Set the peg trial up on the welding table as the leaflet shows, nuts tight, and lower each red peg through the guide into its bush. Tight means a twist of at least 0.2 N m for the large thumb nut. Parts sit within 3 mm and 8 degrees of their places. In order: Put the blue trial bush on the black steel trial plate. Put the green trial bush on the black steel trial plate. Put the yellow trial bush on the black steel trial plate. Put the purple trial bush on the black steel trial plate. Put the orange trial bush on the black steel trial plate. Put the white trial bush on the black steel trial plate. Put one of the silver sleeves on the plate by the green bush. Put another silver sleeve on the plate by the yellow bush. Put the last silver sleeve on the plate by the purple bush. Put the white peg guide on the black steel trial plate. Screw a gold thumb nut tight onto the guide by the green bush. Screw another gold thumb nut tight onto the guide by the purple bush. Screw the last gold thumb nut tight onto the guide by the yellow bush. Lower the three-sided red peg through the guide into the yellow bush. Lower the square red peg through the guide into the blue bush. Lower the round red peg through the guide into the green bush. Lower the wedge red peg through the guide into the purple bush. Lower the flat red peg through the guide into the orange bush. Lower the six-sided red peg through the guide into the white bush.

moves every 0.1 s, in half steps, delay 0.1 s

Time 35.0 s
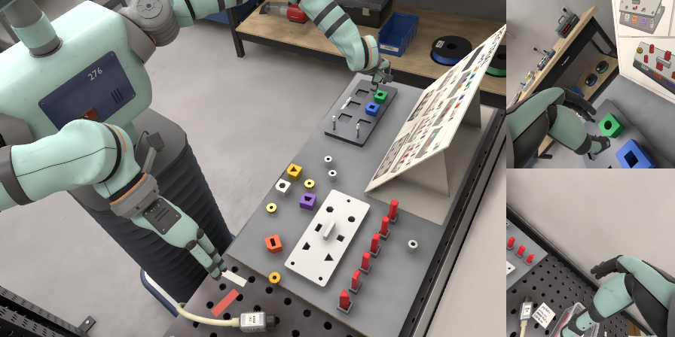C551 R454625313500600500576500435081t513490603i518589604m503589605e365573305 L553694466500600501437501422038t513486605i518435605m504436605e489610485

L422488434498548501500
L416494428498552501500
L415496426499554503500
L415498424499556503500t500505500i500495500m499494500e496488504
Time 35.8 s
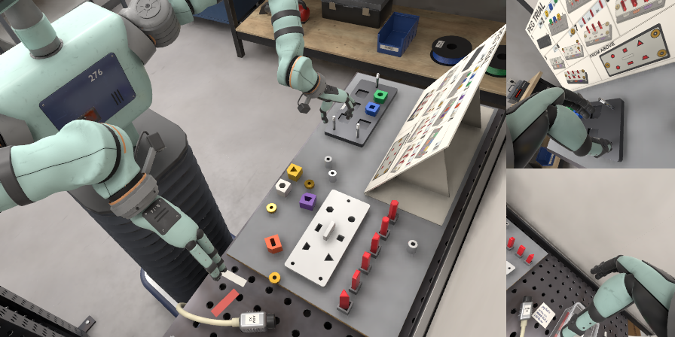C551 R454625313500600500576500435081t513490603i518589604m503589605e365573305 L519691435500600501401501490048t513491605i518431605m503430605e485603492

L414498427499554503500
L413498425499556503500
L415498426498556501500e515514468
L421504433498550501500e517516462
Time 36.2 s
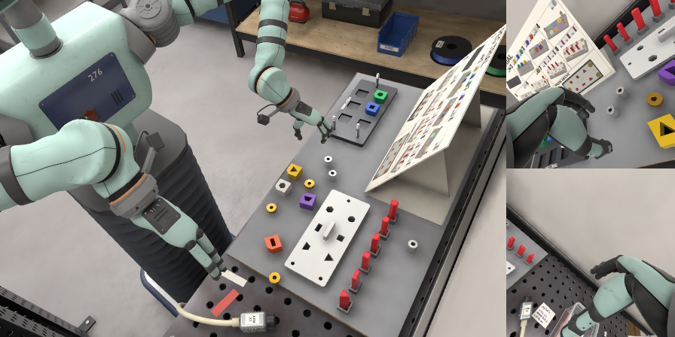C551 R454625313500600500576500435081t513490603i518589604m503589605e365573305 L500691419500600501405500531049t513491605i518430605m503430605e487605489

L433512444499540503500e516522465
L454520463499528503500e511524470
L475520481498516501500
L490514494
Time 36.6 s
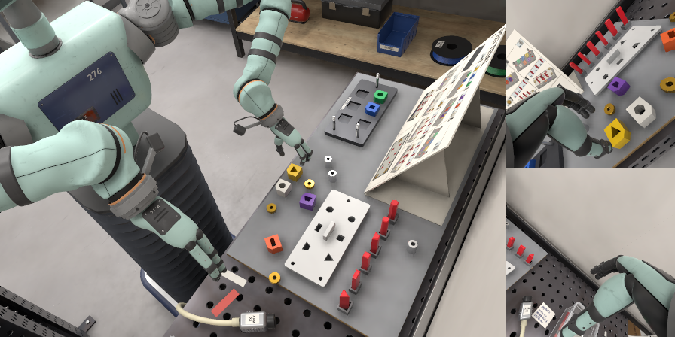C551 R454625313500600500576500435081t513490603i518589604m503589605e365573305 L488694409500600500417500555049t513492605i518430605m503430605e490610482

hold
hold
hold
L498504501
L498512501
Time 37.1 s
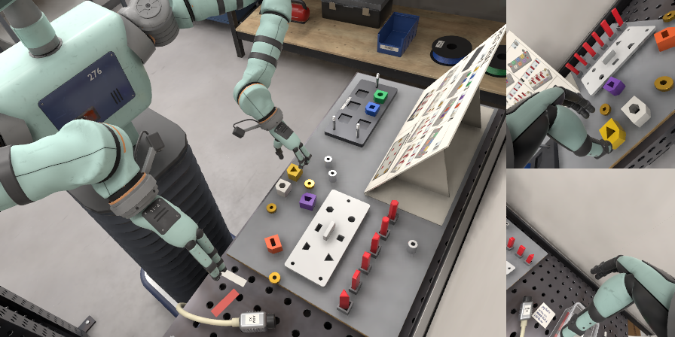C551 R454625313500600500576500435081t513490603i518589604m503589605e365573305 L488696408500600500417500556049t513492605i518430605m503430605e490611481

L498522501
L498530501
L498532501
L498530501500502500500t500497500i500503500m500503500
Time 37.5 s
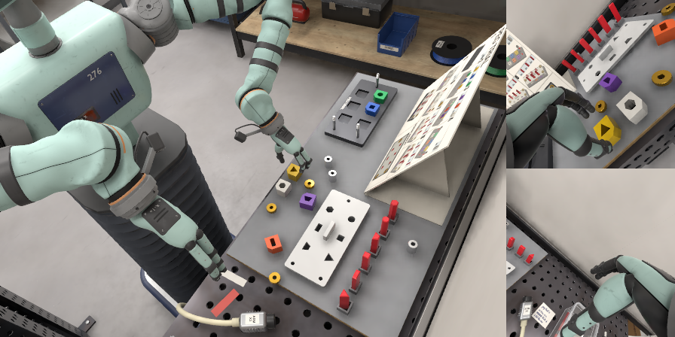C551 R454625313500600500576500435081t513490603i518589604m503589605e365573305 L488701409500600500417500556049t513492605i518430605m503430605e491615480

L498522501i500502500m500501500
L497514499t500491500i500505500m500503500
Lt500499500i500501500m500501500
L498498501t500494499i500505499m500503499
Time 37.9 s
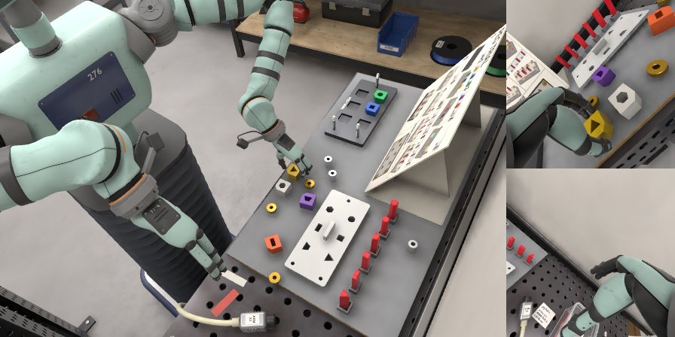C551 R454625313500600500576500435081t513490603i518589604m503589605e365573305 L488707408499600500418500557044t513488605i518433605m503431605e491619478

Lt500499500i500502500m500502500
Lt500496500i500505500m500507500
Lt500497500m500504500
Lt500496500i500505500m500505500
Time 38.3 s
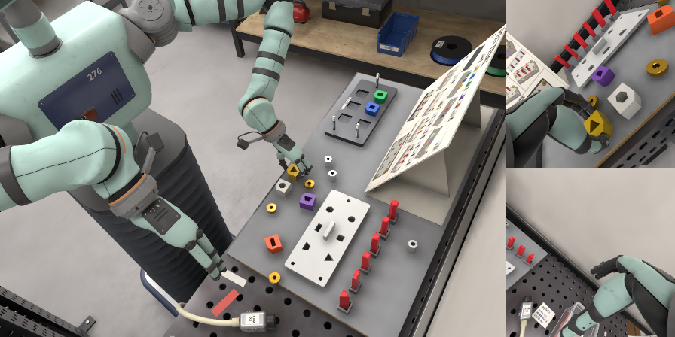C551 R454625313500600500576500435081t513490603i518589604m503589605e365573305 L488707408500600500418500557036t513484604i518437605m503435605e491619478

Lt500499500i499500500m500505500
Lt500501500i500499500
Lt500496500i500503500m501500500
Lt501489498i500507499m500501499
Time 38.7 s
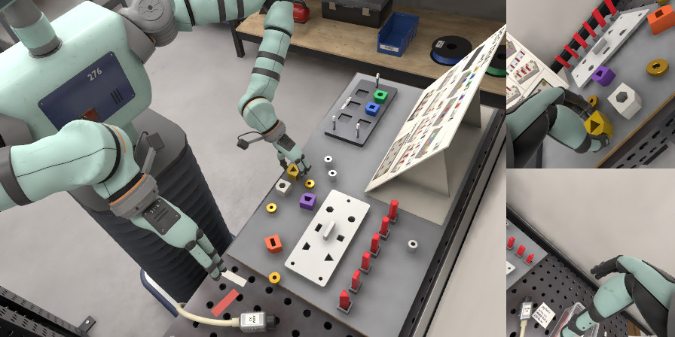C551 R454625313500600500576500435081t513490603i518589604m503589605e365573305 L488707408500600500418500557032t513484605i517438605m503440606e491619478

Lt501482496i500511498m500503499
Lm500505499
Lt501483496i499512497m500506498
L498492501i499512497m500507498
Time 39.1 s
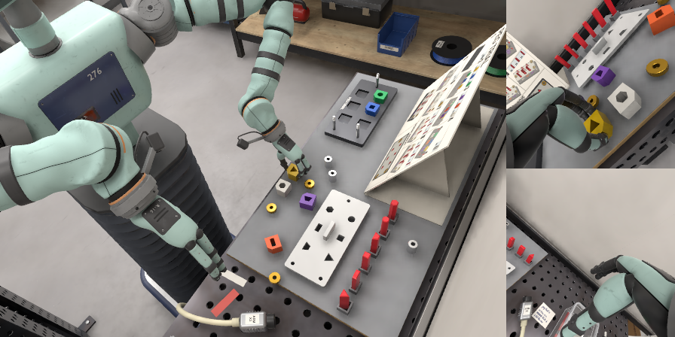C551 R454625313500600500576500435081t513490603i518589604m503589605e365573305 L488707409500600500418500557029t513481604i518440605m503439605e491619478

L498486501
L497478499
L496472500
L496468500e501478502
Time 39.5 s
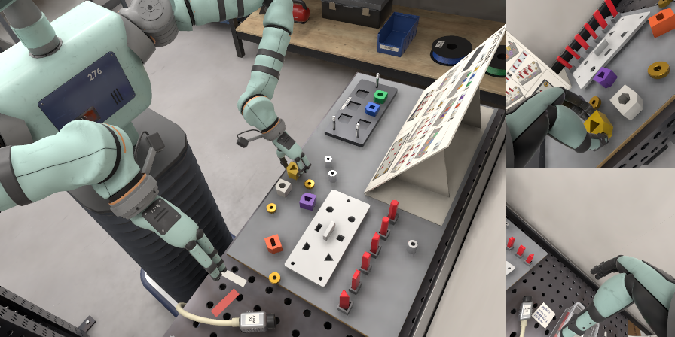C551 R454625313500600500576500435081t513490603i518589604m503589605e365573305 L488705409500600500418500557029t513481604i517440605m503440605e490618479

L498472501e501478497
L500482500
L497492499
hold
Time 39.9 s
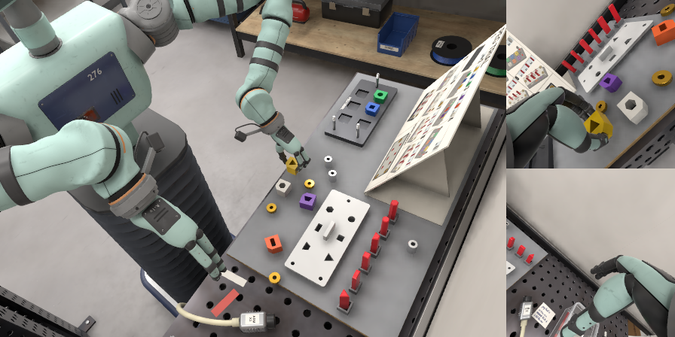C551 R454625313500600500576500435081t513490603i518589604m503589605e365573305 L488700409500600500418500557029t513481604i517440605m503440605e491613480

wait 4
L498498501
hold
hold
L510492511
L527488522
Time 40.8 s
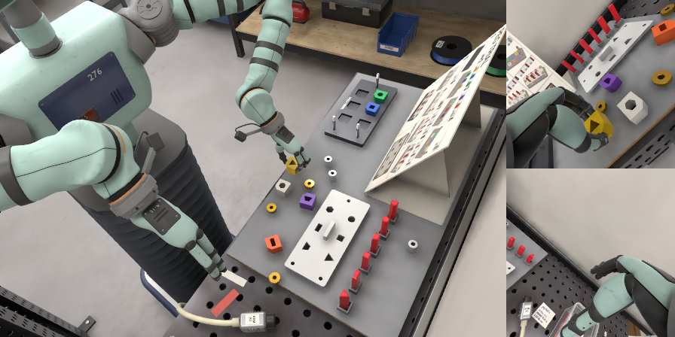C551 R454625313500600500576500435081t513490603i518589604m503589605e365573305 L489700409499600500418500557029t513481604i517440605m503440605e491614480

L550482537499500503500
L568474551499500507500
L579470559499500507500
L584470560498500505500
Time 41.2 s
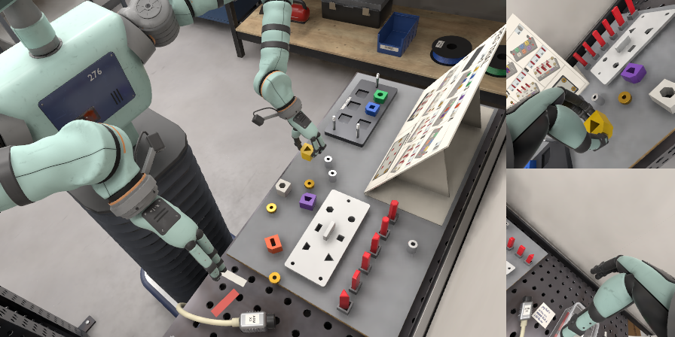C551 R454625313500600500576500435081t513490603i518589604m503589605e365573305 L501696418496600500418497557029t513481604i517440605m503440605e487607489

L584470560498500505500
L586470559499500507500
L584470560501498506500e488468508
L584470560500500504500
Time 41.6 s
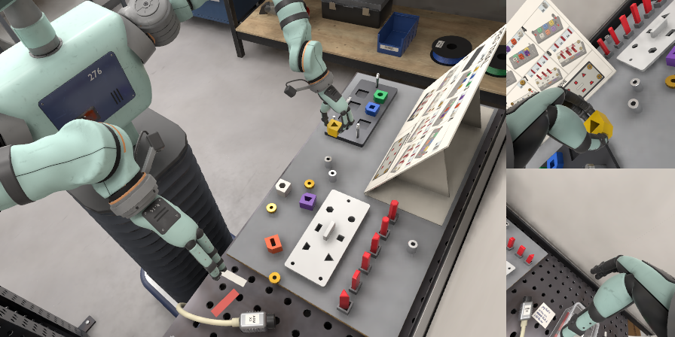C551 R454625313500600500576500435081t513490603i518589604m503589605e365573305 L521690432490600499418493557029t513481604i517440605m503440605e481599497

L581474558500500504500
L574482552500500504500
L553506538499500503500
L530532523
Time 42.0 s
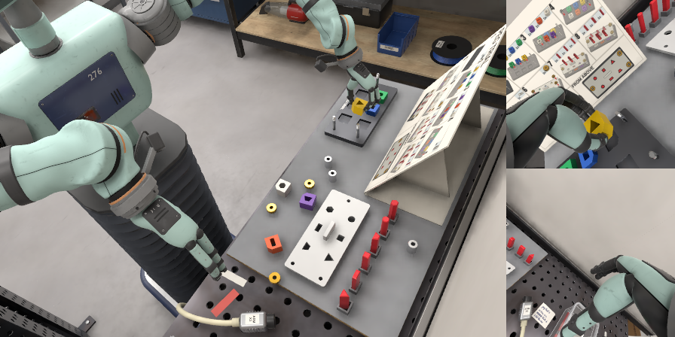C551 R454625313500600500576500435081t513490603i518589604m503589605e365573305 L538686444487599498418490556029t513481604i517440605m503440605e481595496

L513550512500500500500
L501558502
L496546500
L496528500
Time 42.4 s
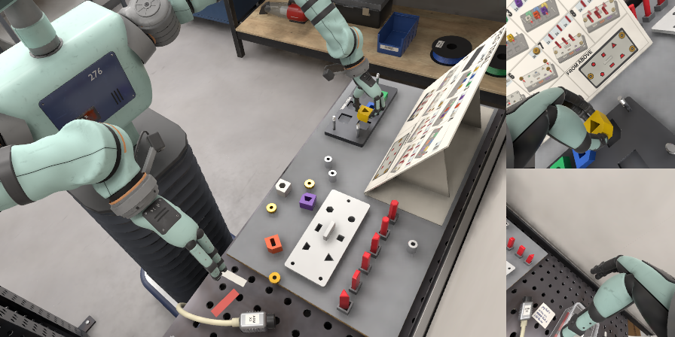C551 R454625313500600500576500435081t513490603i518589604m503589605e365573305 L541698446486599497418490556029t513481604i517440605m503440605e484602493

L496512500
hold
hold
hold
hold
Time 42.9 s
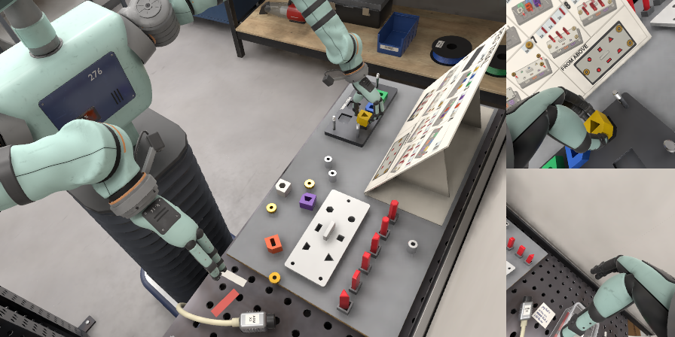C551 R454625313500600500576500435081t513490603i518589604m503589605e365573305 L541701446486599497418490556029t513481604i517440605m503440605e485605492

hold
L496494497
hold
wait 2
L497500499498502501500
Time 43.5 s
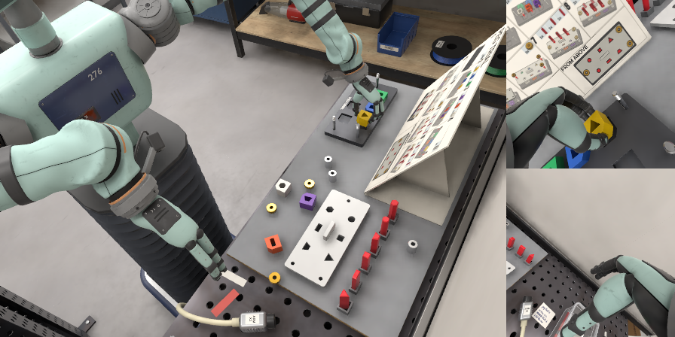C551 R454625313500600500576500435081t513490603i518589604m503589605e365573305 L541701445486599497418490556029t513481604i517440605m503440605e485605492

L497506499498504501500
L497508499
L496506500
hold
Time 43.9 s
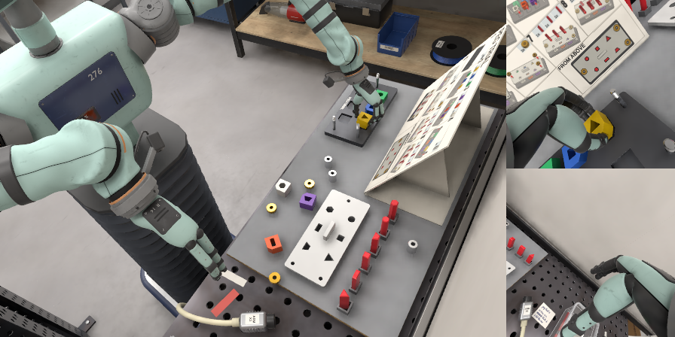C551 R454625313500600500576500435081t513490603i518589604m503589605e365573305 L541703445486599497419490558029t513481604i517440605m503440605e485607492

L497498499
L500498500
L503498501499500498500
L500502500502500490500
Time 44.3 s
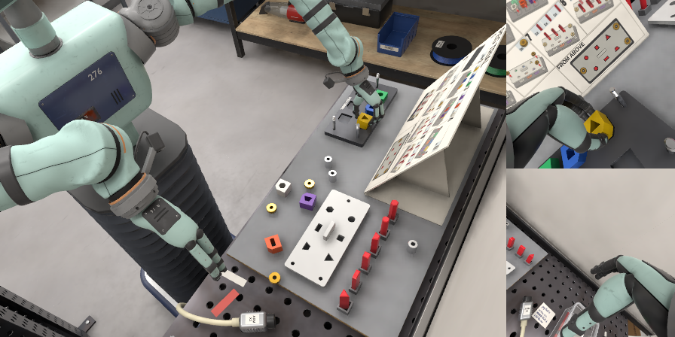C551 R454625313500600500576500435081t513490603i518589604m503589605e365573305 L541704445486599497419490558029t513482604i517440605m503440605e485608492

Re502502499 L491502496502500486500e514470466
Re502502499 L485506488500502487500t499483496i500510498m501504499e519462445
L492502497503502483500e518462439
R497498499 L498498505504500487500
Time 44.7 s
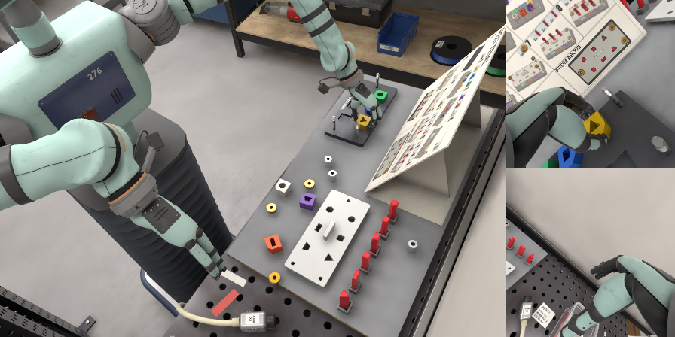C551 R454625313500600500576500435081t513490603i518589604m503589605e365573304 L540705445495600497419498558029t512482605i517441605m503440605e488603486

L497498504
hold
L496498502e501506502
Le501506502
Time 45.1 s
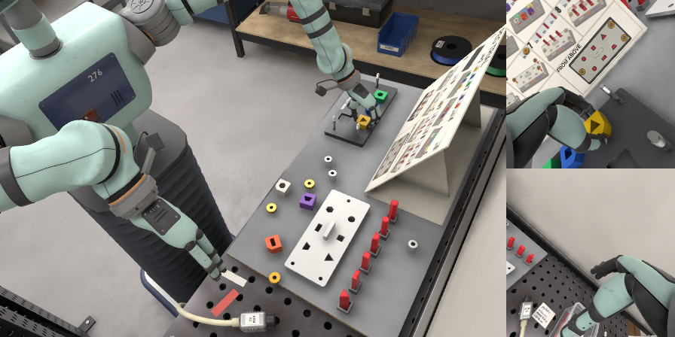C551 R454625313500600500576500435081t513490603i518589604m503589605e365574305 L540706445500600499419500558029t512482605i518440605m504440605e489600481

hold
hold
Lt501483495m500506498
Lt501487497i500508498m500504498
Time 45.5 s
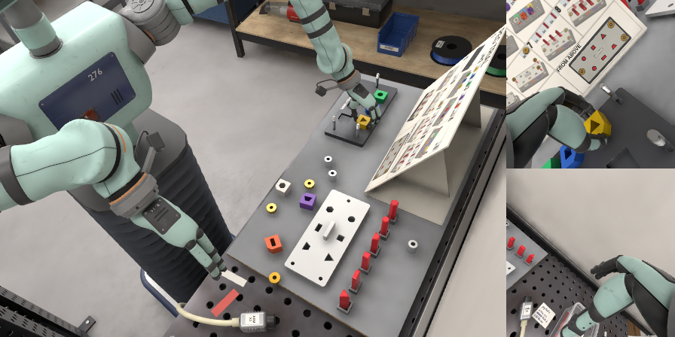C551 R454625313500600500576500435081t513490603i518589604m503589605e365573305 L540706445499600499419500558029t512482604i518440605m504440605e489600481

Lt500496499i500503499m500501499
Lt500501500i500499500m500499500
Lt500501500i500499500m500499500
Lt500502500i500498500m500498500
Lt500502500i500498500m500498500
Lt500506500i500494500m500495500
Lt500505500
hold
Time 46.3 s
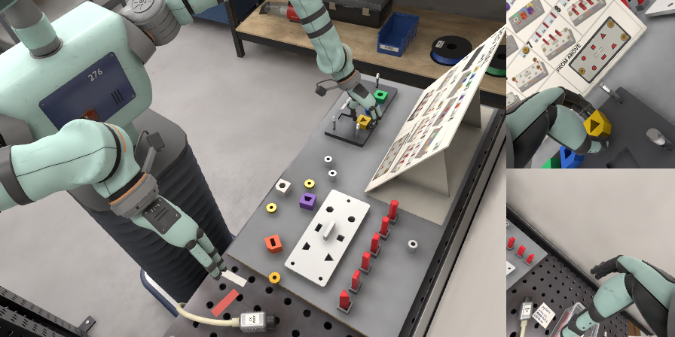C551 R454625313500600500576500435081t513490603i518589604m503589605e365573305 L540706445499600499419500558039t512487604i518435605m504435605e489600481

Lt500501500i500499500
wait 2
L497494499
L497484499
L495470498
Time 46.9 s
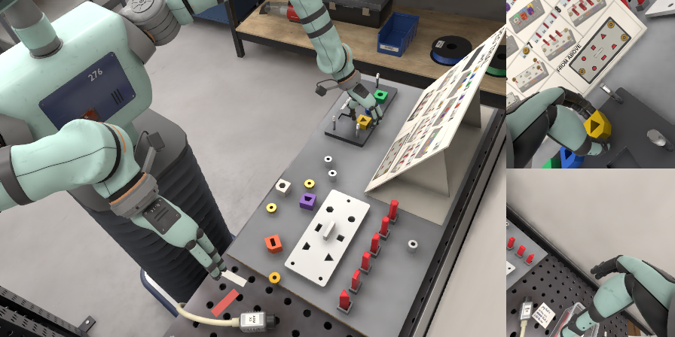C551 R454625313500600500576500435081t513490603i518589604m503589605e365573305 L540705445499600499419500558043t512489604i518433605m504433605e489600481

L487458488500506500500
L477452473500516500500
L462464452500530500500
L448480432500544500500
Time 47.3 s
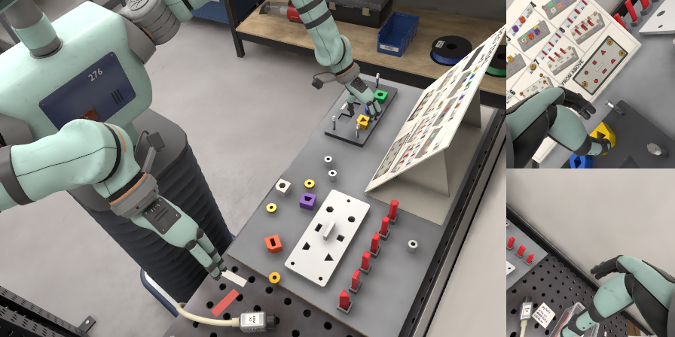C551 R454625313500600500576500435081t513490603i518589604m503589605e365573305 L537697441500600499424501565043t512489604i518433605m504433605e487594483

L438490422500552500500
L433494417500554500500t500502500i500497500m500497500
L432496415500556500500t500503500e505540506
L432496415500556500500
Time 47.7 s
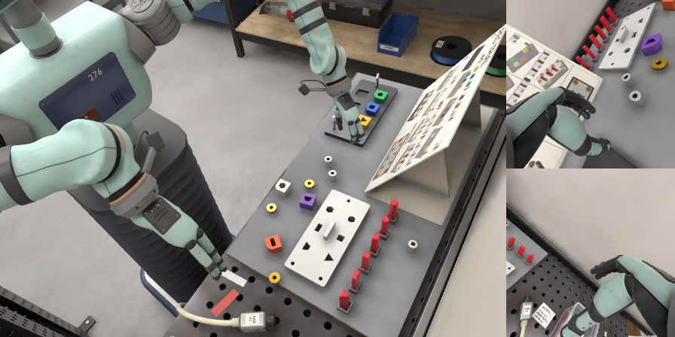C551 R454625313500600500576500435081t513490603i518589604m503589605e365573305 L525696424500600500455500589045t512489604i518431605m504432605e487597486

L429496413498556501500
L429496413498556501500
L431496414500556500500
L432498415500556500500e518532446
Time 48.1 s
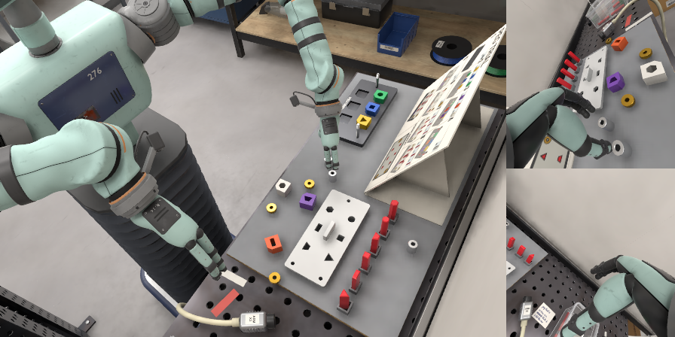C551 R454625313500600500576500435081t513490603i518589604m503589605e365573305 L510696405500600500497500600049t512491604i518430605m504430605e489605482

L436498418498554501500e516532443
L441496424498548501500e513534442
L455496447500536500500e508524453
L472494467500522500500e504514464
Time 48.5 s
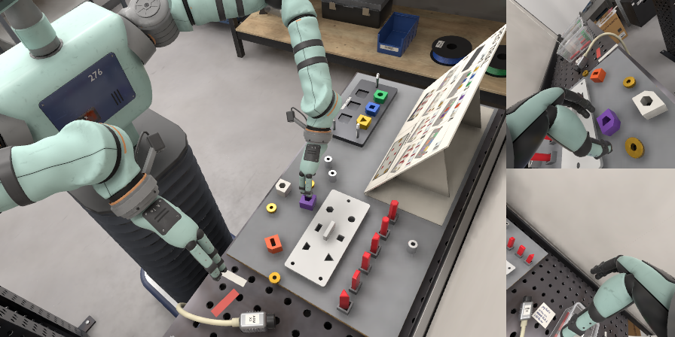C551 R454625313500600500576500435081t513490603i518589604m503589605e365574305 L497696388500600500535500594049t512491604i518430605m504430605e493612470

L485496483498510501500
hold
L496498502500500500500
hold
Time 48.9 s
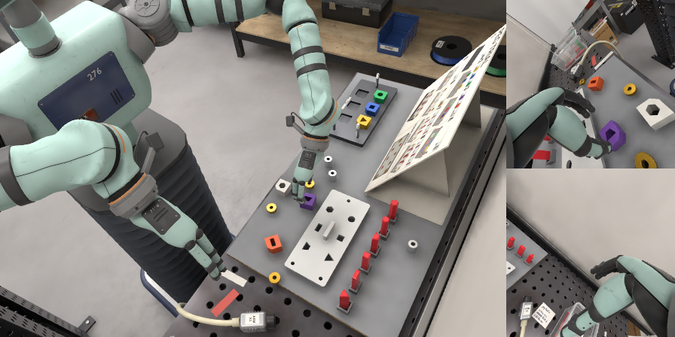C551 R454625313500600500576500435081t513490603i518589604m503589605e365573305 L495696385500600500542500591049t512491604i518430605m504430605e493614466

L498498501
L500504500
L500512500
L500522500499498498500
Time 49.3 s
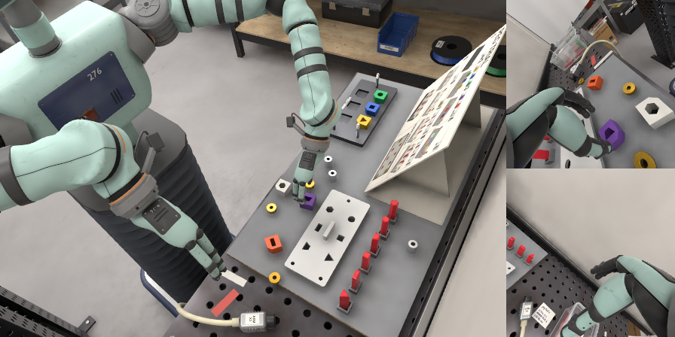C551 R454625313500600500576500435081t513490603i518589604m503589605e365573305 L495697385500600500542500591049t512491604i518430605m504430605e493614465

L501528502
L499532503500498500500
L498530501t500496500i500503500m500503500
L498522501i499502500m500501500
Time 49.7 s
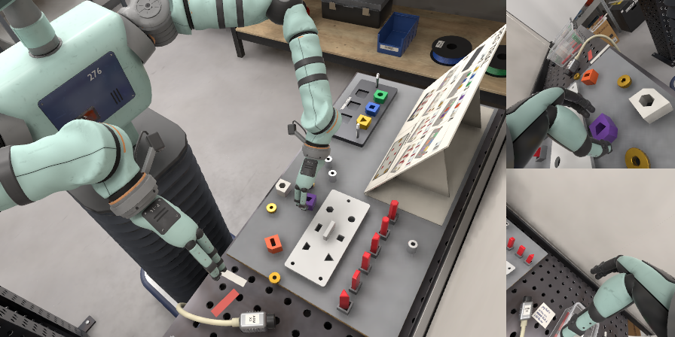C551 R454625313500600500576500435081t513490603i518589604m503589605e365573305 L496704385500600500540500591049t512491604i518430605m504430605e493619464

L497512499t501491500i499505500m500503500
L497504499t500499500i500501500m500501500
Lt500494499i500505499m500503499
Lt500502500i501500500m500501500
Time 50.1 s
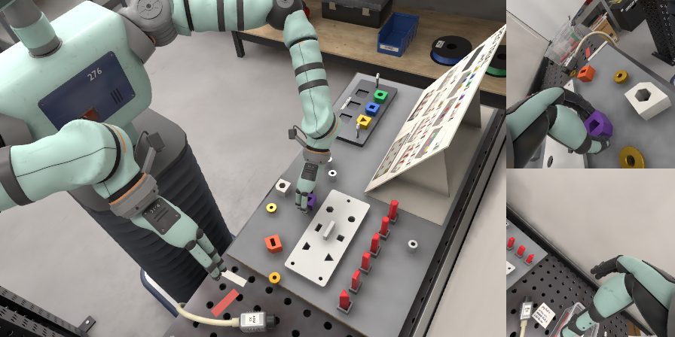C551 R454625313500600500576500435081t513490603i518589604m503589605e365573305 L496707385500600500540500591038t513485604i518435605m504434605e493622464

Lt500496500i500505500m500505500
Lt500497500
L498498501t500496500i500505500m500505500
Lt500496500i500505500m499505500
Lt500501500i500499500m499502500
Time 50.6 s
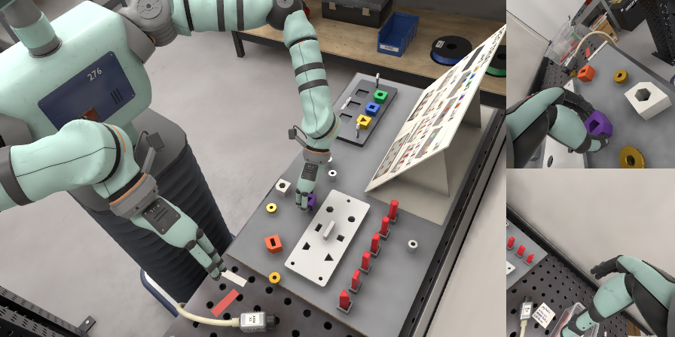C551 R454625313500600500576500435081t513490603i518589604m503589605e365573305 L496707385500600500540500591032t513483604i518438605m504438605e493622464

Lt500495499i500503499
Lt501488498i500507499m500502499
Lt501483496i499511498m501504499
L498494501m501504498
L498490501t501484496i499511497m500506498
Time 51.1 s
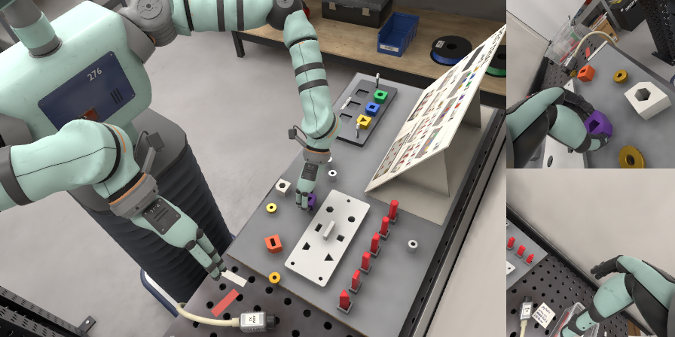C551 R454625313500600500576500435081t513490603i518589604m503589605e365573305 L496707385500600500540500592029t513481604i518439605m504439605e493622464

L497482499
L496474500
L496468502e503476501
L498468501
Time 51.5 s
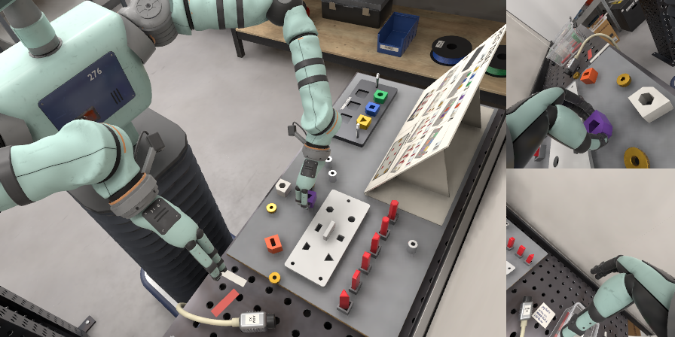C551 R454625313500600500576500435081t513490603i518589604m503589605e365573305 L496703385500600500540500592029t513481604i517440605m503439605e493620464

L498476501
hold
hold
L497496499
hold
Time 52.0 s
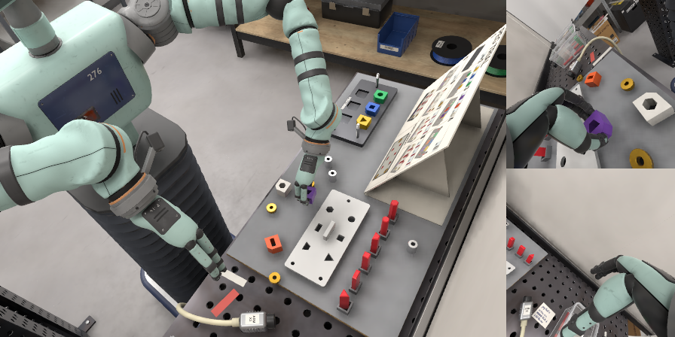C551 R454625313500600500576500435081t513490603i518589604m503589605e365573305 L496700385500600500540500592029t513481604i517440605m503439605e493616465

L502494508500496500500
L506492521500488500500
L518488545501476502500
L531480570500462504500
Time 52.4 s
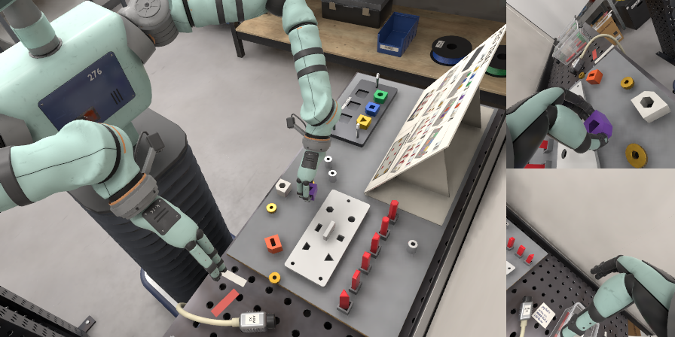C551 R454625313500600500576500435081t513490603i518589604m503589605e365573305 L497699388500600500534500594029t513481604i517440605m503439605e493615467

L539476586500450504500
L543476593501446506500e480454566
L544474596501446506500
L544474596503446505500
